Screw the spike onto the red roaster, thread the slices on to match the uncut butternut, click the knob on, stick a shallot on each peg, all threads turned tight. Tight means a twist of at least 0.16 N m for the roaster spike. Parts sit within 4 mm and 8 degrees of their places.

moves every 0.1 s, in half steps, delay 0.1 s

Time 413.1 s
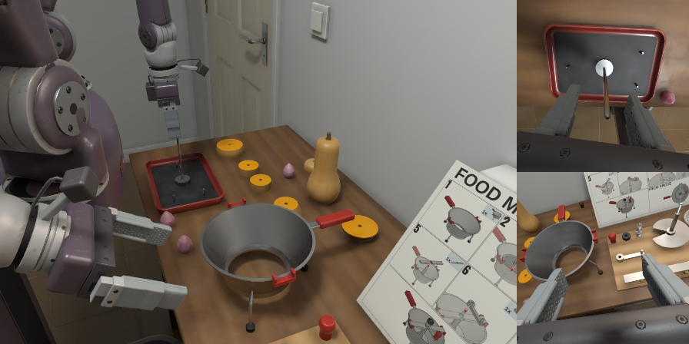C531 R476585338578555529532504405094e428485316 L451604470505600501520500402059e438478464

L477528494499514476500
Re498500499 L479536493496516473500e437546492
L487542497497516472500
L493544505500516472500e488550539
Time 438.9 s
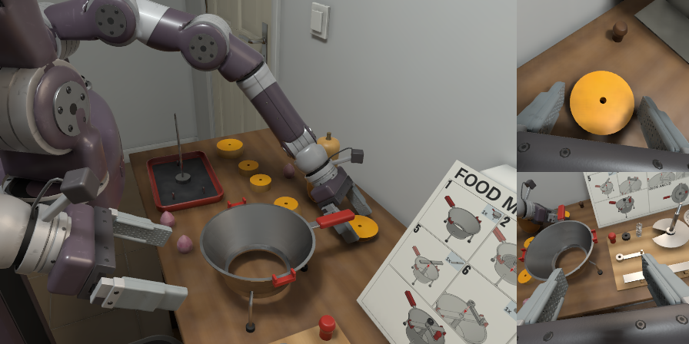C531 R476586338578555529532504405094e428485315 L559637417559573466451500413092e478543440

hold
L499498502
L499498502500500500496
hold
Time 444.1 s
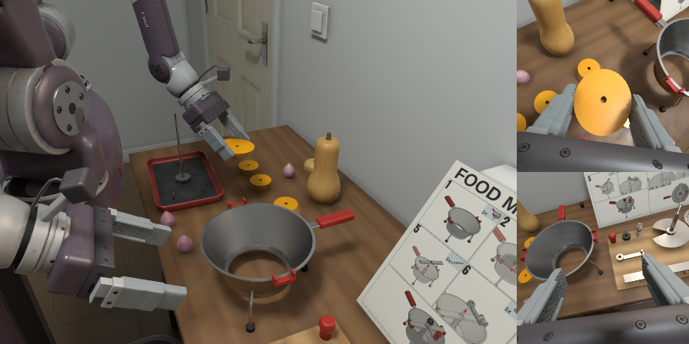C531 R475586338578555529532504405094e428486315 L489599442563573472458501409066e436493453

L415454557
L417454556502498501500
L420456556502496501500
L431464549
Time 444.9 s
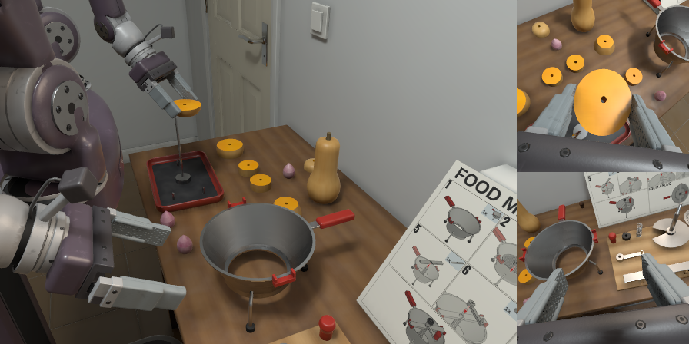C531 R475585338578555529532504405094e428485315 L462584460563573474462500407067e413476461

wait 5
L502500501
hold
hold
L502498501
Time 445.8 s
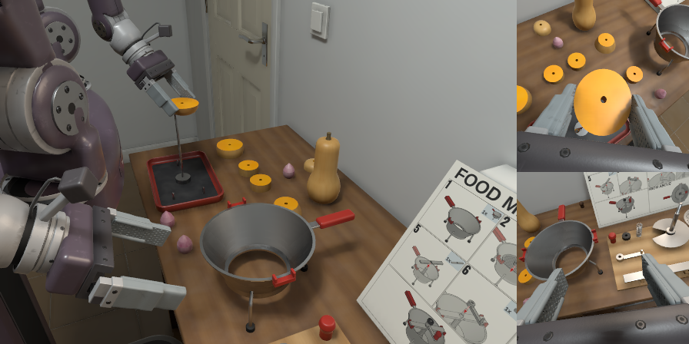C531 R475586338578555529532504405094e428485315 L460584462563573474462500407066e412476461

hold
L500500503
L494500511
L485500521e498500522
Re501500498 L476502535e498498537
L472502544
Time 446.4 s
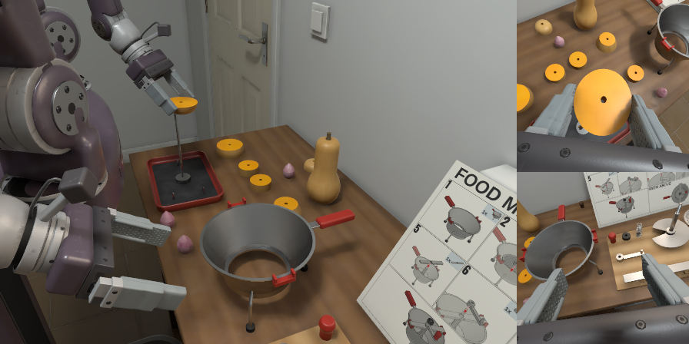C531 R475586338578555529532504405094e428485315 L459584464563573474462500407066e412476463

L477506538
L482510524
L491514511
L497516503
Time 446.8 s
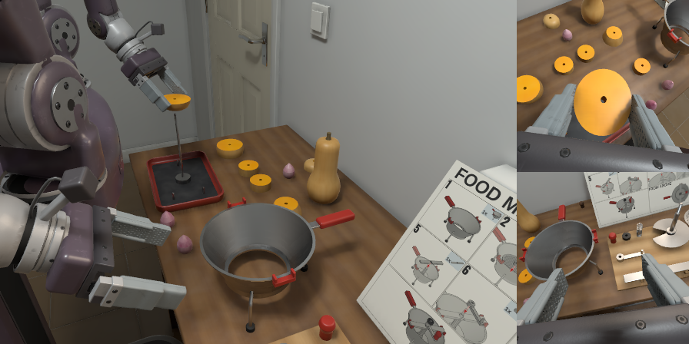C531 R475585338578555529532504405094e428486315 L454585471563573474462500407066e411477470

L502518501
L502520501
L500526500
L500534500
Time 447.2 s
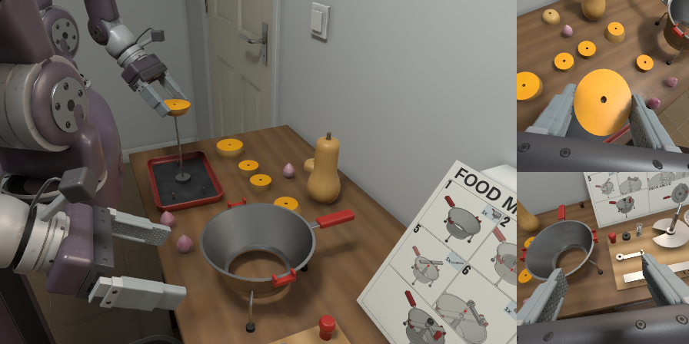C531 R475586338578555529532504405094e428485315 L454589471563573474462500407066e412480473

L500548500
L498560499
L498568499
L500574500
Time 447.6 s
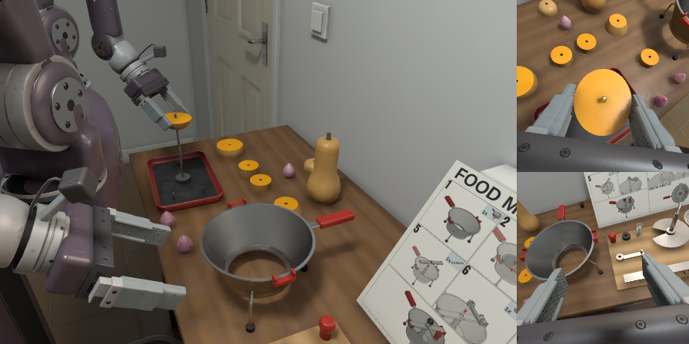C531 R475585338578555529532504405094e428485315 L454599471563573474462500407066e414489480

L498578499
L498580499
L498580499
L498578499
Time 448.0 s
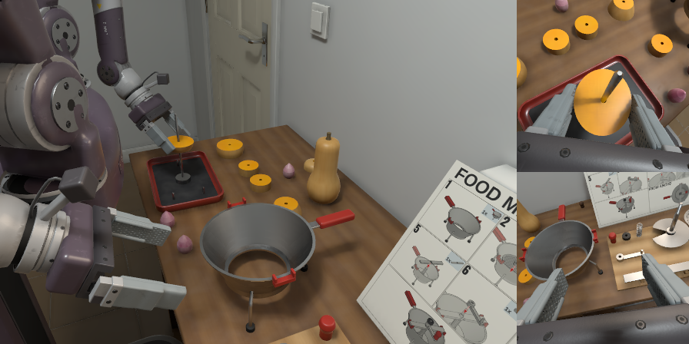C531 R475585338578555529532504405094e428485315 L454615471564573474462500407066e417505488

L498568499
L498558499
L498542499
L498528499
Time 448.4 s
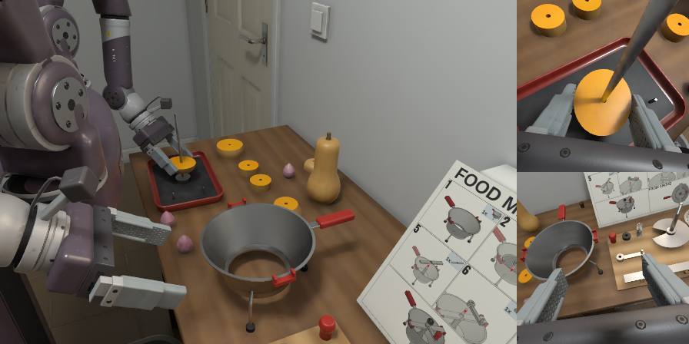C531 R475585338578555529532504405094e428485315 L454629472564573474463500407066e418520492

L500514497
hold
hold
L500500497499500502526
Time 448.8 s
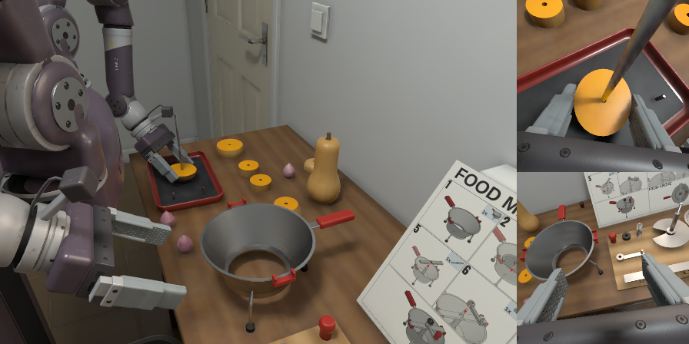C531 R475585338578555529532504405094e428485315 L454634472564573475463500407066e418523492

hold
hold
hold
L499498502
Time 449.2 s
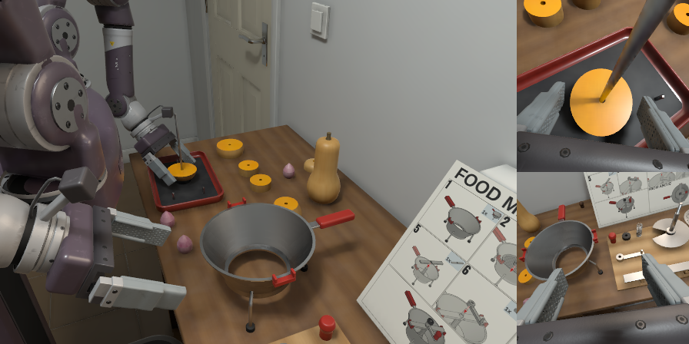C531 R475585338578555529532504405094e428485315 L454634471563573474463500407092e419524492

hold
hold
hold
L495488503
L487474510500498500500
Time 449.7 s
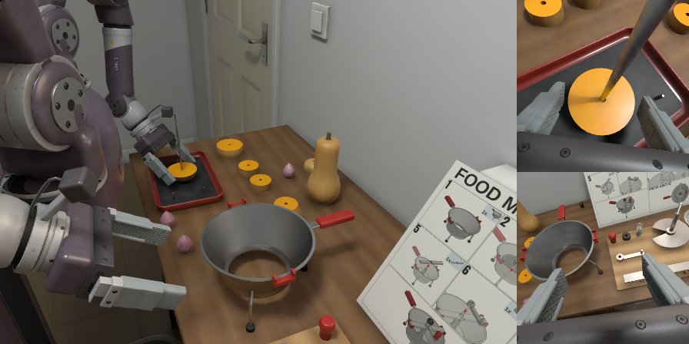C531 R475585338578555529532504405094e428485315 L453634471563573474463500407092e419523492

L478460526500490500500
L473454542500482500500
L476460558500476500500
L490472569500472500500
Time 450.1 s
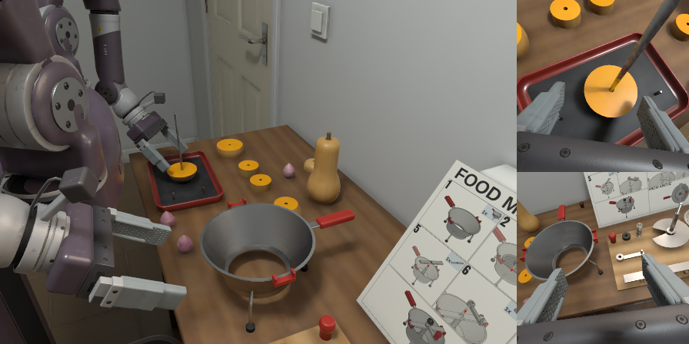C531 R475586338578555529532504405094e428486315 L449627476565573479469500405092e412516493

L513488578500470500500
L535498583502468501500
L555506581500466503500
L570512576502464501500
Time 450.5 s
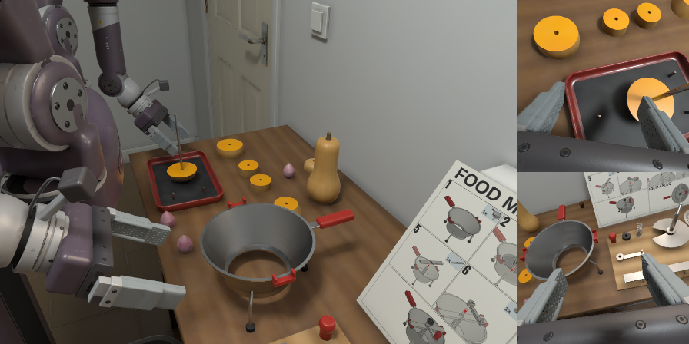C531 R475585338578555529532504405094e428485315 L452624494567574495493500400092e411512494

L582514565500464500500
L586514556500464500500
L585510544502466501500
L580508532502468501500
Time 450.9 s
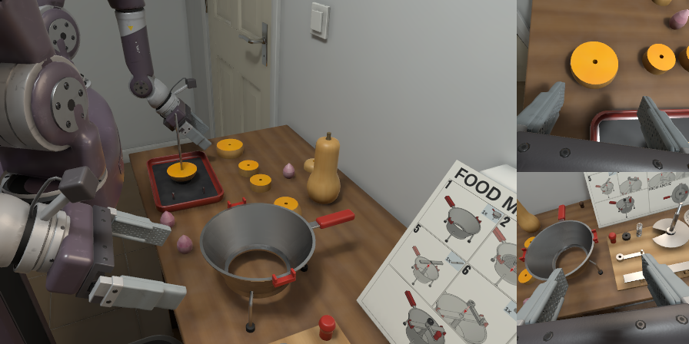C531 R475585338578555529532504405094e428485315 L469627507566574511518499402092e423515492

L560502521503476500500
L541500513503484500500
L521498507
L507500501500496500500
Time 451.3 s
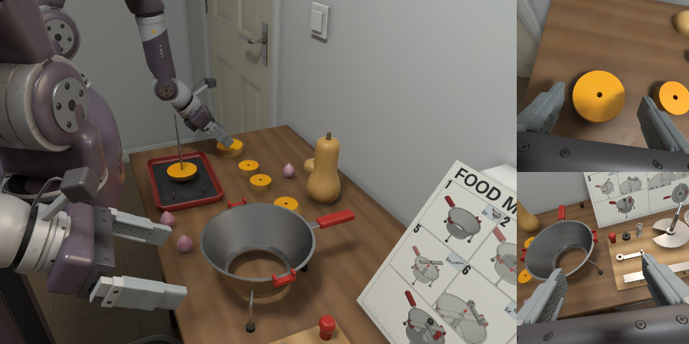C531 R475586338578555529532504405094e428485315 L481627511563574522533500406092e433517487

hold
hold
L506510505
L515522510
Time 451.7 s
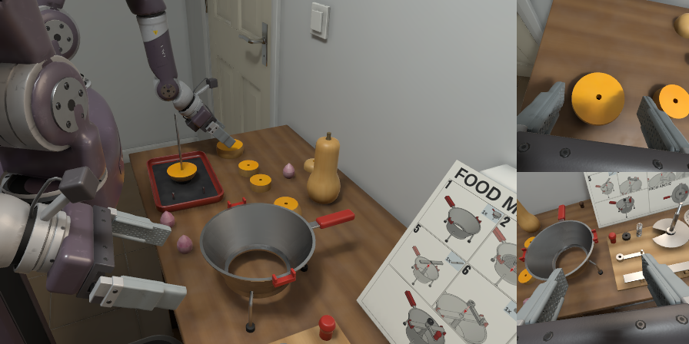C531 R475585338578555529532504405094e428485315 L481628512563574523534500406092e434518486

L515536510
L512542507
L505542504
L500534500
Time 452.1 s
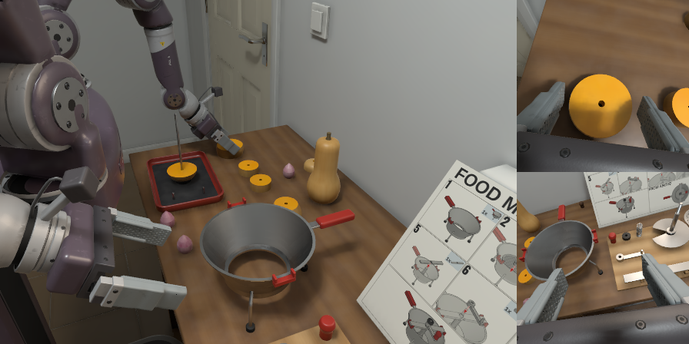C531 R475585338578555529532504405094e428485315 L484635513563574522534500406092e437525488

L497518500
L498506499
hold
L500498500500500500496
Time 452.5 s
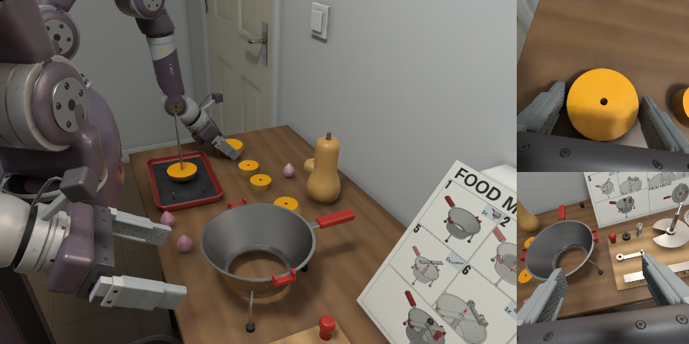C531 R475585338578555529532504405094e428485315 L484639513563574523534500406092e437529489

hold
L499500502500500500496
hold
L500498500500500500496
